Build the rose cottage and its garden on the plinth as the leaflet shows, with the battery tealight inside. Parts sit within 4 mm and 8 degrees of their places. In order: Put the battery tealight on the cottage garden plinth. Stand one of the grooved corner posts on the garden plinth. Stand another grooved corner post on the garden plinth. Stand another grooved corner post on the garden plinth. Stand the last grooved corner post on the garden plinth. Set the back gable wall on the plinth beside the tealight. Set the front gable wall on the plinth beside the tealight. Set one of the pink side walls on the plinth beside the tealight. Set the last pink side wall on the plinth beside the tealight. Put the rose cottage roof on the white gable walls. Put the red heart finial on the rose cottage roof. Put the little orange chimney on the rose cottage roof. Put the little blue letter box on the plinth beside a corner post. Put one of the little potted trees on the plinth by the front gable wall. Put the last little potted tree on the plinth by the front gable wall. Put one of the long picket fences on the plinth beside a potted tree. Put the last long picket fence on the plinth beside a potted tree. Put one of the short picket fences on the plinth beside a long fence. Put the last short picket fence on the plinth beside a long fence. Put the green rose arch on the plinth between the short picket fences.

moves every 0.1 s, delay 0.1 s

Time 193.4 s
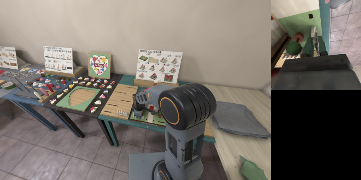C542 R508654344500600500477500403019e530548285

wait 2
R500490500
R498480501500500500507
R489474504
R477476509
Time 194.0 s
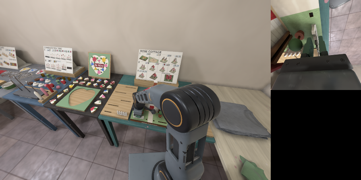C542 R507650344500600501477501403019e531547283

R462486516499499500500
R452498521
R448504522
R452504519
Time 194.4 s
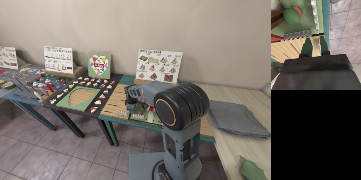C542 R493643350501600500478500402026e526549287

R464503515
R476503511
R488501505
hold
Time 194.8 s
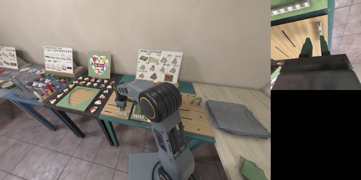C542 R478645357501600500478500402026e518555294

R500500500
hold
hold
R499505495
R497511491
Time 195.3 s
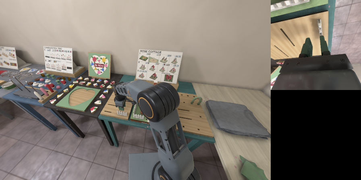C542 R476645357500600500478500402026e517555295

R496518489500501500500
R497522492500501500474
R499521496
R500516498
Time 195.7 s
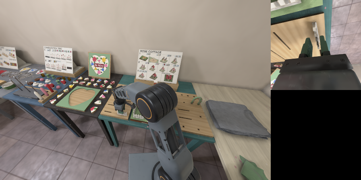C542 R475652354500600500477500403026e515556295

R500509499
R500503500
hold
hold
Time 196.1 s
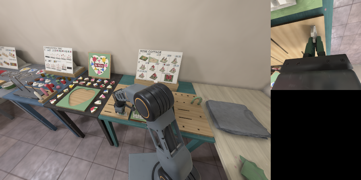C542 R475656353500600500477500403006e514557297

hold
R500498500
R500492500
R500486500
R500483500
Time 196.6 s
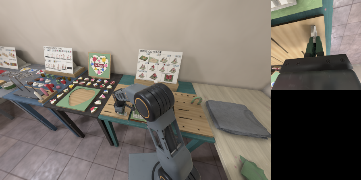C542 R475655353500600500477500403006e515557296

R500485500
R500491501
hold
R501500500
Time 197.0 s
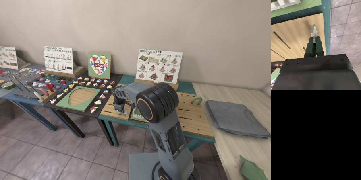C542 R475649353500600500477500403006e516555294

hold
R500498500
R501490500
R504479499
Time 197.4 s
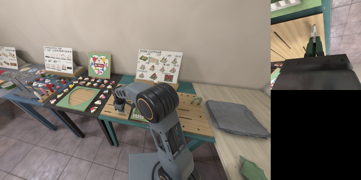C542 R475649353500600500477500403006e516555294

R517470496
R530467493
R544476489
R554488486
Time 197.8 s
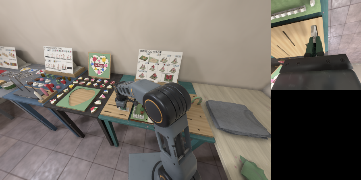C542 R482638352500600500477500403006e522550288

R558497486
R559499486500499499500
R559499486
R559499485
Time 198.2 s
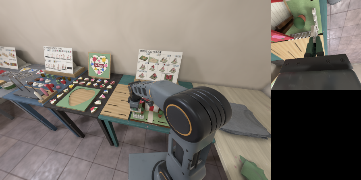C542 R504635346500600500478500403006e533545277

R559500485
R559500486
R559501486
R557505486
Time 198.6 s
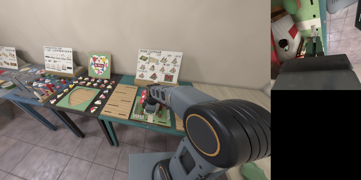C542 R529635340500600500478500402006e540543267

R548518488
R537530491
R521532496
R508525498
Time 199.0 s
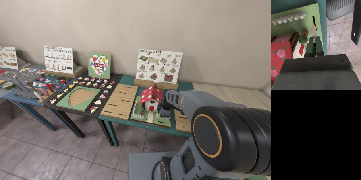C542 R550643334500600500478500402006e542543267

R502514500
R500505500
R500501500
hold
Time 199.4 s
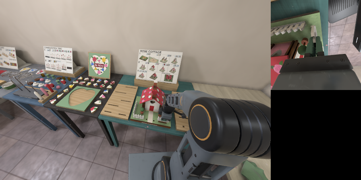C542 R551648334501600500478500402006e542543270

hold
R500501500
R500504500
R500506500
R501506500
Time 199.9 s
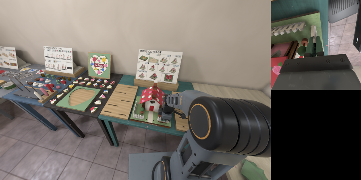C542 R551649334501600500478500402006e542543271

R500506500
R500506500
R500506500
R500506500
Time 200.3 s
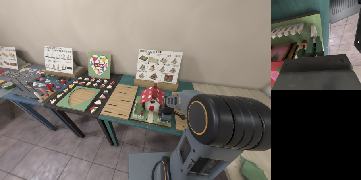C542 R551652334501600500478500402006e543544273

R500506500
R500505500
hold
hold
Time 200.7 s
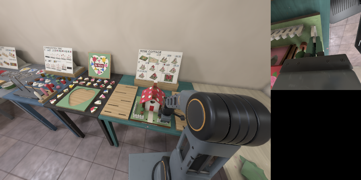C542 R551654334501600500478500402006e543544275

R500501500500500500513
hold
hold
hold
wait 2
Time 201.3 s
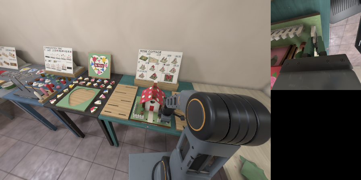C542 R551654334501600500478500402018e543544275

hold
hold
R500490500
R500478501
R502463501
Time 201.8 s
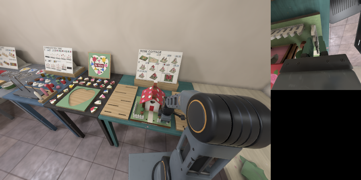C542 R551651334501600500478500402019e543544273

R507456503500500500514
R522460509
R538471515
R549485520
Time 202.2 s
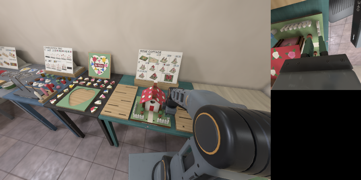C542 R557635337501600500478501402019e542543264

R553494522
R555499523
R555500523
R555500522
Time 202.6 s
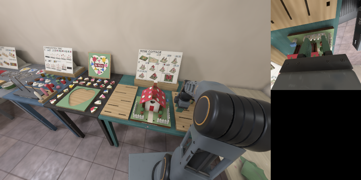C542 R578632345500600500478500402033e547544274

R555499523
R556499523
R556500523
R555500522
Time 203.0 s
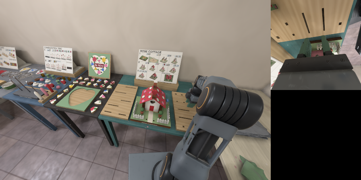C542 R601631355500600500478500402033e557549287

R555500522
R553500522
R548500520
R537500515
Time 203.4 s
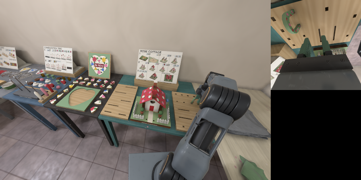C542 R623631363500600499478499402033e570559298

R525501510
R513501505
hold
R501500500500501500500
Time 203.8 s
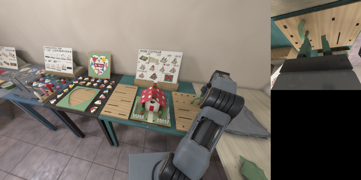C542 R632631367500600500478500402033e577568304

hold
hold
hold
R501504508
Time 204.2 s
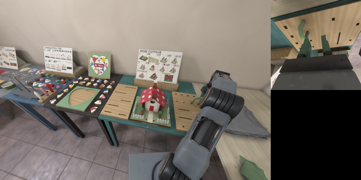C542 R632631367500600499477500403033e578568304

R503509516
R505513523
R505515524
R504518521
